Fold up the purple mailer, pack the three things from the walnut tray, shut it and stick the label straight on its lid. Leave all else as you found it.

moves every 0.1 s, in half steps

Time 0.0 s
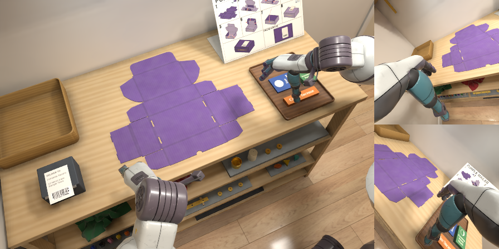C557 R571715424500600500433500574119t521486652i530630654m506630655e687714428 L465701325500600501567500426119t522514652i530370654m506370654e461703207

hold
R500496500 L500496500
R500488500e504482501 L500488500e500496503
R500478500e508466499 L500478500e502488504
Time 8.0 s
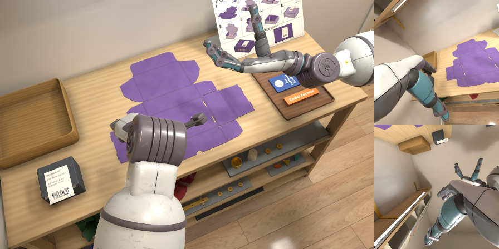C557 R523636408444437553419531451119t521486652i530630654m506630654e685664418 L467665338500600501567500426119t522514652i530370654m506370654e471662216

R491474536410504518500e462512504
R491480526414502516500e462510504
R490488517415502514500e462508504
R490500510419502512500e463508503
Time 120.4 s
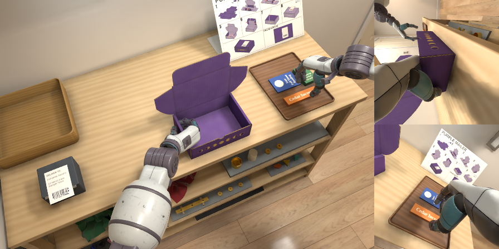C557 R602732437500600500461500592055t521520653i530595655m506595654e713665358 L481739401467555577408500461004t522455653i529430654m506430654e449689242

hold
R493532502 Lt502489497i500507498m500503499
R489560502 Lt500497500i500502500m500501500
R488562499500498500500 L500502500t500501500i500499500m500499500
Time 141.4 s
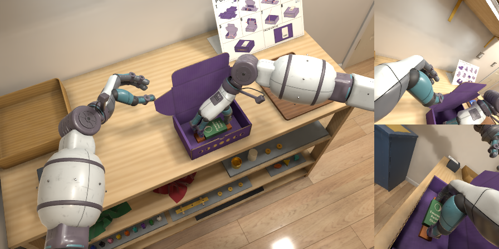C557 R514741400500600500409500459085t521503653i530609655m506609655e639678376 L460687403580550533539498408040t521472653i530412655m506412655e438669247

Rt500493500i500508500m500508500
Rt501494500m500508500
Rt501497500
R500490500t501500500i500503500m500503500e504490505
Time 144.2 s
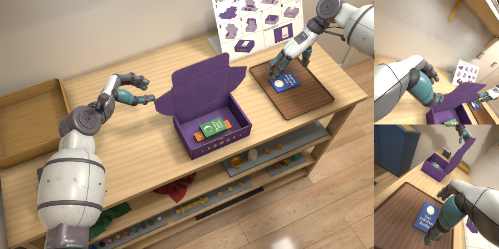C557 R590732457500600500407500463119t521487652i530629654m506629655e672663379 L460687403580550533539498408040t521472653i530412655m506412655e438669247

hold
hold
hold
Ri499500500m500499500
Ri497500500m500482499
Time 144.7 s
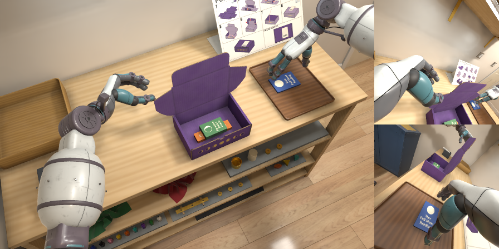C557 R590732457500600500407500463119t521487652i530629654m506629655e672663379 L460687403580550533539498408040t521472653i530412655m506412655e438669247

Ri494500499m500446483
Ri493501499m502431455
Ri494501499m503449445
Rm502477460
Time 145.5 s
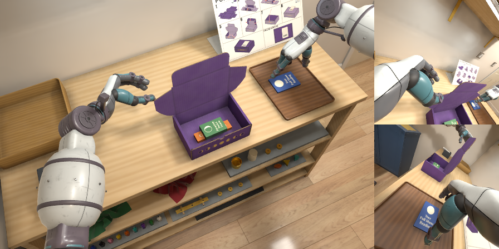C557 R590732457500600500407500463085t521487652i521630653m508555594e672663379 L460687403580550533539498408040t521472653i530412655m506412655e438669247

R494548498m500500498
R491564496
R493554500
R498538503
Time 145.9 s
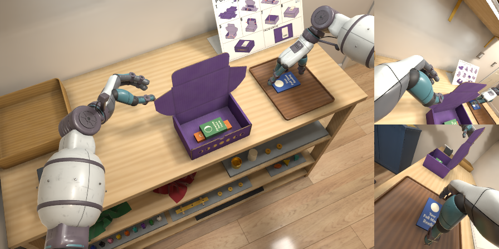C557 R589743456500600500407500462084t521487652i521629653m508555593e668667378 L460687403580550533539498408040t521472653i530412655m506412655e438669247

R500536500
R501530498
hold
hold
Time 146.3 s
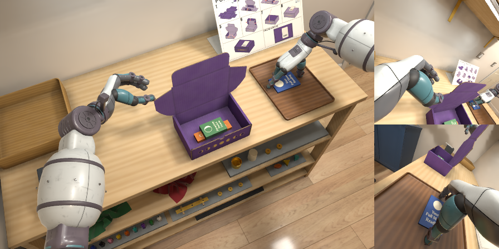C557 R589747456500600501407501463085t521486652i521629653m508555593e666669378 L460687403580550533539498408040t521472653i530412655m506412655e438669247

hold
hold
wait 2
Rt501501500 L500498503
L502498504
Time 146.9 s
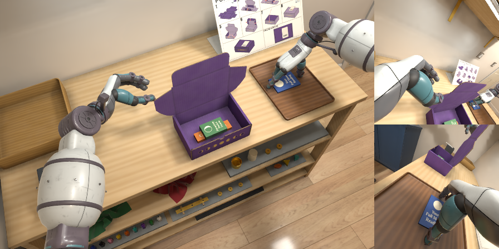C557 R589747456501600501407501463085t521486652i521629653m508555593e666669378 L460686403580550533539498408040t521472653i530412655m506412655e438669247

Ri501500500
hold
R500504500t501502501i501499500
Ri500497501
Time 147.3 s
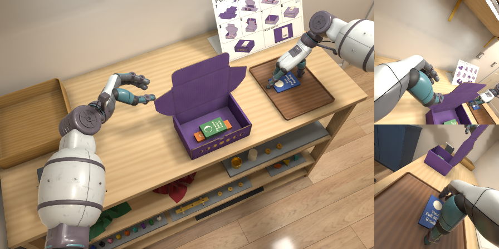C557 R589747456501600501407501463085t522486652i522629652m508555593e666669378 L460686403580550533539498408040t521472653i530412655m506412655e438669248

Ri500495501
R502510501t500502500i500494502
R502516501i500493502
R503518500t500503500i500492502
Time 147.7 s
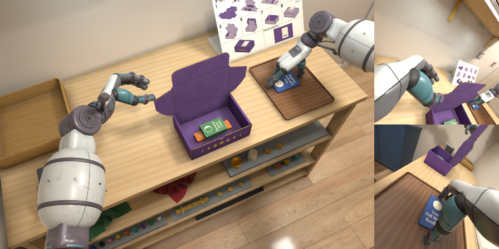C557 R589747456500600501407500462085t522486651i522627653m508555593e665669378 L460686403580550533539499408040t521472653i530412655m506412655e438669248

Ri500491502
Rt501505501i501490503
Rt501507501i501489503
Ri501488503
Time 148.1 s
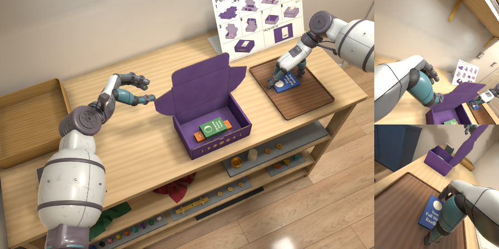C557 R589747456500600501407500462083t522487651i522625654m508555593e665670378 L460686403580550533539498408040t521472653i530412655m506412655e438669248

Ri501487503
R502516501
R502510501i501488503
R503508500t500512503i500491502
R503508500t500514502i500493500
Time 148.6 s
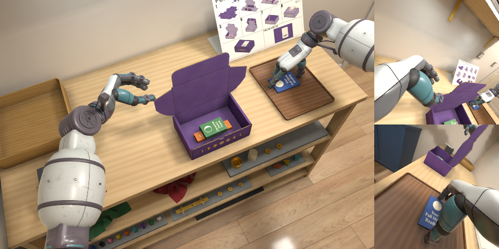C557 R589747456500600500407500462077t522490652i522620655m508555593e666670378 L460687403580550533539498408040t521472653i530412655m506412655e438669248

Rt500512502i500492499
Rt500513501i500491499
Rt500504501i500500501
Rt500508501i500497501m500500499
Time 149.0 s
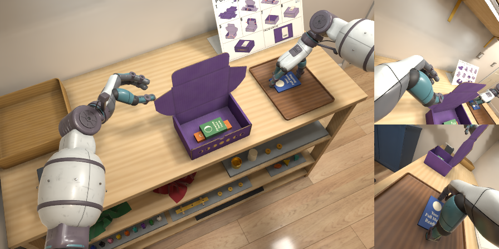C557 R589746456500600501407500463070t521495653i521618655m508555593e666669378 L460686403580550533539498408040t521472653i530412655m506412655e438669248

Rt500510502i500494502m500499496
hold
R500506500m501500496
R500498500m501500496e503492502
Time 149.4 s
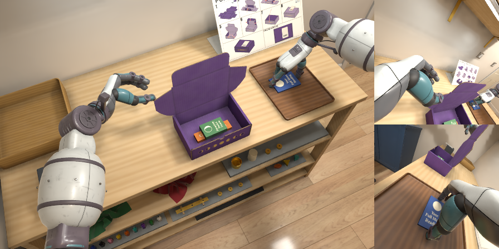C557 R589746456500600501407501462069t521496653i521617655m509554588e666669378 L460686403580550533539498408040t521472653i530412655m506412655e438669248

R502480501m500500496
R502456501
R501440498t500507501i501493501m500500496
R500436497
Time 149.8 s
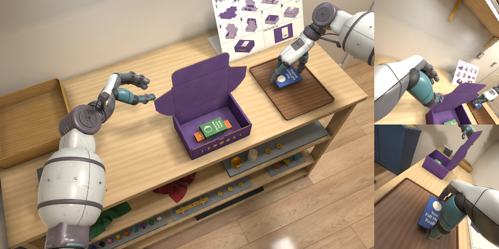C557 R589737456500600501407500462068t521497653i521618655m509554584e669666378 L460686404580550533539498408040t521472653i530412655m506412655e438669248

R501450498m500500496
R500474500
Rm500501498
hold
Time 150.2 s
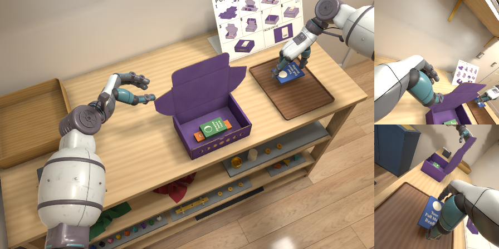C557 R589732456500600501407500463069t521497653i521618655m509555580e671664379 L460686404580550533539498408040t521472653i530412655m506412655e438669248

hold
R480466473e520488500
R459436442499498502500e537482497
R436436412
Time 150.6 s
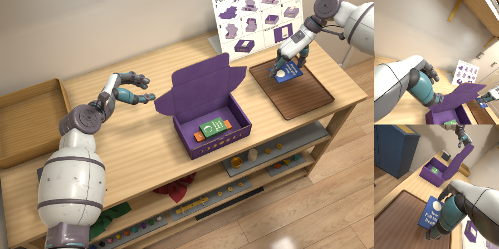C557 R583724449500600501407500462069t521497653i521618655m509555580e675662379 L460686404580550533539499408040t521472653i530412655m506412655e438669248

R424466394498498499500
R416484388
R413484393497498500500e502510497
R403488398e482508501
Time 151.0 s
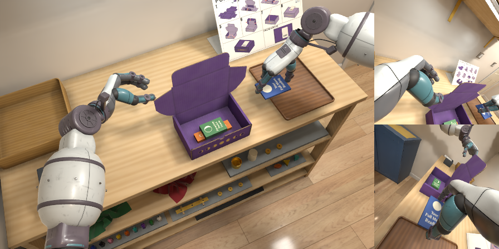C557 R566720427501600501408501461069t521497653i521618655m509555580e678663377 L460687404580550533539498408040t521472653i530412655m506412655e438669248

R395492407e460512507
R381496422499498502500e437514511
R376506433e419518512
R371508442499498502500e407516511
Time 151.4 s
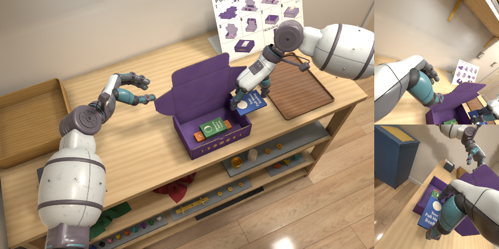C557 R541719411501600500408501460069t521497653i521618655m509555580e666666379 L460686403580550533539498408040t521472653i530412655m506412655e438669248

R371508446e400514508
R372510445e396514505
R379508448502498501500e400510500
R422504467
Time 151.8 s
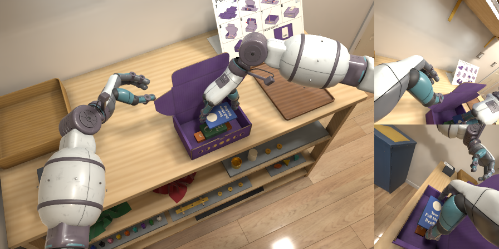C557 R516721401501600500409500459069t521497653i521618655m509555580e645668381 L460686404580550533539498408040t521472653i530412655m506412655e438669248

hold
R502502501t501507501
hold
hold
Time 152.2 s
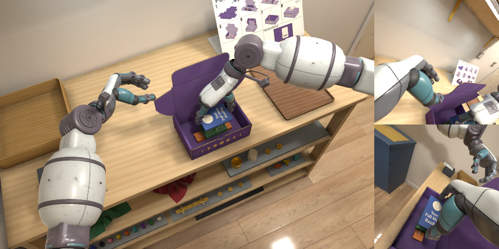C557 R515721401500600500409500459069t522497653i521618655m509555580e642668380 L460686404580550533539498408040t521472653i530412655m506412655e438669248

hold
R497500500 L497502498
L497502498
R500498500
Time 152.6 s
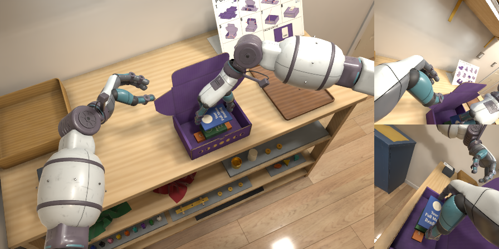C557 R514721401500600500409500459069t522497653i521618655m509555580e641668380 L460687403580550533539498408040t521472653i530412655m506412655e438669247

hold
hold
hold
R498524503t500504500i500496500 L502502494500498500500
R496548505t501500500i500499500 L504504488
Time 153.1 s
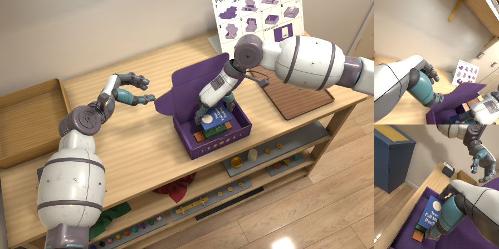C557 R514722401500600500409500459069t522497653i521618655m509555580e641669380 L460687403580550533539498408040t521472653i530412655m506412655e438669247

R498562503t500499500i500501500 L504504491502498501500
R499554502t500501500i500499500
R502542501t499500500i500501500m500500502
R502530501t500499500i500502500m500499507
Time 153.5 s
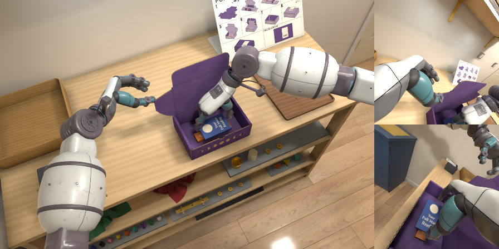C557 R514734401500600500409500459069t522497653i521617655m509555580e640674377 L460687402579550535540499409040t521472653i530412655m506412655e438669245

R500522500t500495500i500506500m500499509
R500520500t500499500i500501500m500499509e498504499
R500514500t500497500i500503500m500500506
Rt500496500i500504499
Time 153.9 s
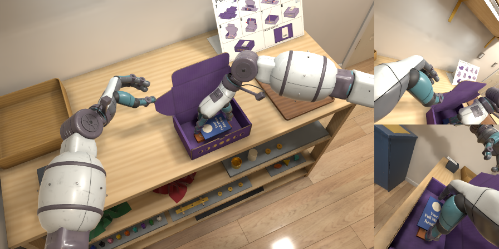C557 R514738401500600500409500459073t522494653i521621655m509554591e639675377 L460687402579550535540499408040t521472653i530412655m506412655e438669245

Rm500501502
R500500500
hold
R500492500499504502500t500499500i500501500 L503502500t500497500i500502500m500502500
R503454500501524508500t500498499i501502499 L521514508t500496500
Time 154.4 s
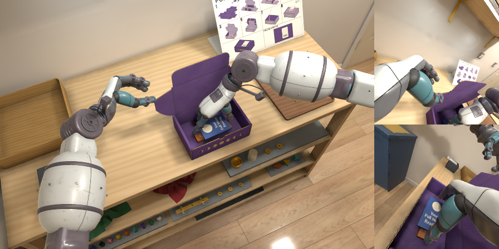C557 R514737401500600500408500460081t522489653i521627654m509555593e640675377 L460687402579550535540499408039t521472653i530412655m506412655e438669245

R504410498504546518500t500499500i500501500 L541526518t500494499i500504499m500502499
R506384489505556524500t500498500i500504499 L555532523t500497500i500502500m499503500
R504384478504558525500 L556532522t500499500m499501500
R498388469504558525500 L553534522t500497500i500502500m500501500
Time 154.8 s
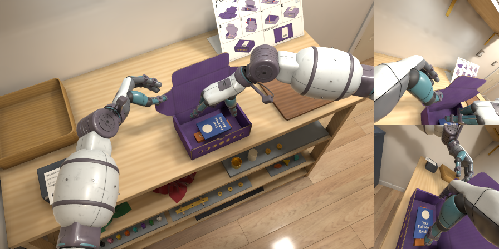C557 R514720400489599505401490490083t522488652i521628653m509555593e655673377 L469692405579550534540499408032t521467653i530415654m506415654e440673249

R492388464505558526500 L551534523t500499500i500502500m500502500
R487388470507558525500 L549534524t500496500i500505500m500505500e511512523
R483388482507560525500 L549530521t500497500
R476388499505560524500 L530520513t500496500i500505500m500505500
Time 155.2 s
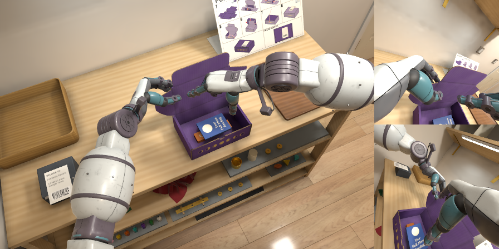C557 R511693395475595518411470535085t521486652i522628653m509555593e658678375 L481700411580550534540499408024t522464653i530420655m506419655e443676253

R468396516505560524500 L512508504t500496500i500505500m500505500
R458426543508560523500e414526488 Li500505500m500505500
R452462561507556520500e412528484 Lt500496500i500505500m500505500
R467488548506538512500e438520486 Lt500496500i500505500m500505500
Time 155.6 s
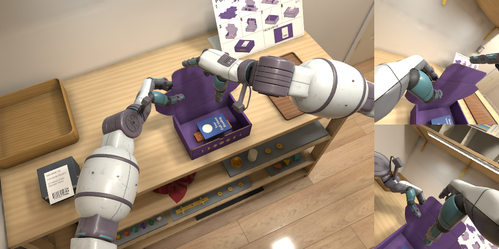C557 R503677403470590532439456565085t521486652i522628653m509555593e642683372 L482701411579550535540499408015t522460653i530425655m506425655e443676254

R487498520504516505500 Lt500496500i500505500m500505500
L502498501t500496500i500505500m500505500
Lt500496500i500505500m500505500
Lt499496500i500506500m500506500
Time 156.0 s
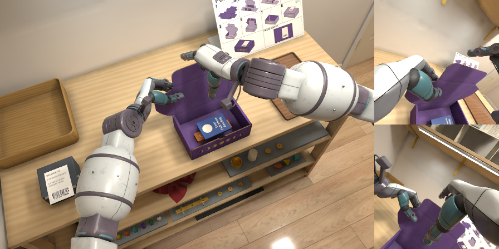C557 R502676406470588536445453569085t521486652i522628653m509555593e639685371 L482701411579550534540499408004t522455653i530431655m506431655e443677254

Lt499496500
Lt499500500i500502500m500501500
Lt500496499i500502499m500501499
Lt501493497i500504498m500502498
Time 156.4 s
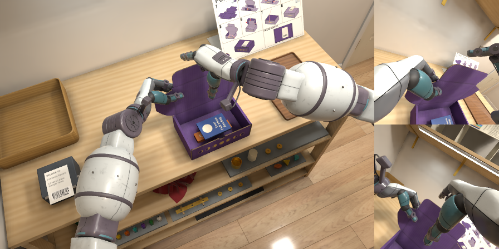C557 R502677406470588536444453569085t521486652i522628653m509555593e639685371 L482701411579550535540499408000t522454654i530434655m505433655e443676254

hold
Lt501492498i500505498m500503499
hold
hold
Lt500493498
hold
L502500501
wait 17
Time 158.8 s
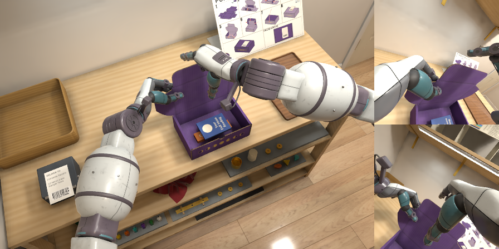C557 R502677406470588536444453569085t521486652i522628653m509555593e639685371 L482701411579550535540499408000t522453653i530434655m505434655e443676254

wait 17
Ri502502500m499500507
Ri504502500m498507529 Lt502493498m501504498
Ri507501500m497536553
Ri506500500m497564552
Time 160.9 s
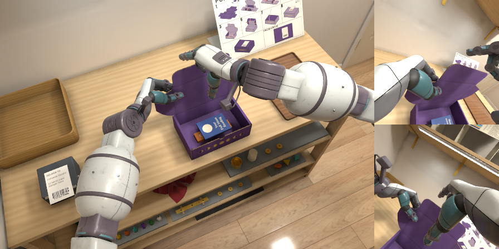C557 R502677406470588536444453569094t521486652i527629653m505571635e639685371 L482701411579550535540499408000t522453653i530434655m506434655e443676254

Rm497561532
Ri502501500m501542510
Rm501521500
hold
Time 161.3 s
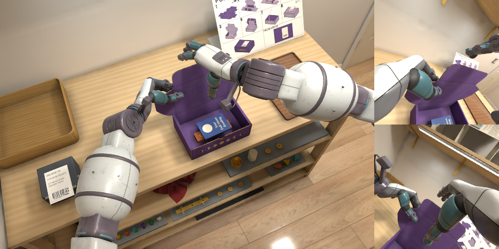C557 R502677406470588536444453569119t521486652i530630653m506628655e639685371 L482701411579550535540499408000t522453653i530434655m506434655e443677254

R500504500t500502501i500497501m500502500 Lt501489497i499507498
R499522502 Lt502479492i499513495m500507496
R499540502i500495501m500497500 Lt504469487i499520492m501511495
R500552500t500504501m500496500 Lt504469486i499520491m501511494
